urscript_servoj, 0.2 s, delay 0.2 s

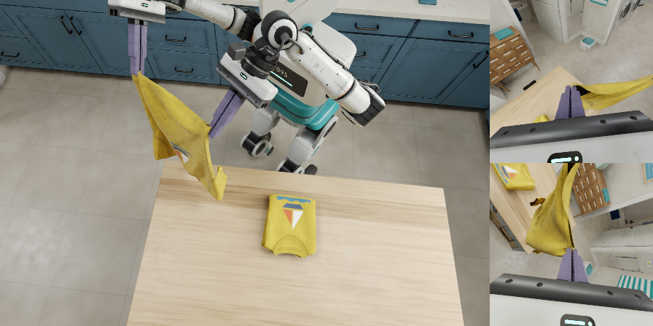R joints 129 31 -66 61 95 -98 -52, 553 -179 524, 62 37 -69, 77 -10 64, 3. L joints 138 15 -80 60 91 -97 45, 552 89 524, 70 -9 -70, -6 -100 7, 2. Torso joints 315. Base. Camera 771 378 1155, -30 -26 -92, -66 75 0
servoj([2.2536, 0.5445, -1.1461, 1.0670, 1.6661, -1.7107, -0.9128]) # right
rq_move(250) # right
servoj([2.4071, 0.2699, -1.3914, 1.0439, 1.5849, -1.6963, 0.7876]) # left
rq_move(251) # left
set_torso([0.315])
set_base([0.000, 0.000, 0.0000])

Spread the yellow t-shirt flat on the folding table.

servoj([2.2549, 0.5438, -1.1467, 1.0675, 1.6654, -1.7120, -0.9104]) # right
rq_move(255) # right
servoj([2.4043, 0.2802, -1.3864, 1.0591, 1.5867, -1.6896, 0.7916]) # left
rq_move(255) # left
set_base([0.000, 0.000, -0.2562])
